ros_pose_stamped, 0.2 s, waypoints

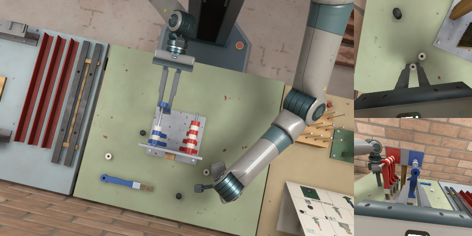R 456 -93 201, 97 -1 -26, -1 -100 0, 22. L 665 149 15, 0 0 -100, -86 -50 0, 23. Base. Camera 594 -15 1166, -10 -3 -99, -22 98 -1
right_pose: {position: {x: 0.4556, y: -0.0933, z: 0.2011}, orientation: {x: 0.793, y: -0.003, z: 0.609, w: 0.002}}
right_gripper: {position: 0.0218}
left_pose: {position: {x: 0.6648, y: 0.1488, z: 0.0151}, orientation: {x: -0.867, y: 0.498, z: 0.002, w: 0.002}}
left_gripper: {position: 0.0226}
base: {forward: 0.0000, left: 0.0000, turn_left: 0.000}

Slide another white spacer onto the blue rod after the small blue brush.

right_pose: {position: {x: 0.4618, y: -0.0935, z: 0.2013}, orientation: {x: 0.793, y: -0.003, z: 0.609, w: 0.003}}
right_gripper: {position: 0.0000}
left_pose: {position: {x: 0.6642, y: 0.1485, z: 0.0172}, orientation: {x: -0.867, y: 0.498, z: 0.002, w: 0.001}}
left_gripper: {position: 0.0000}
base: {forward: 0.0001, left: -0.0001, turn_left: 0.000}
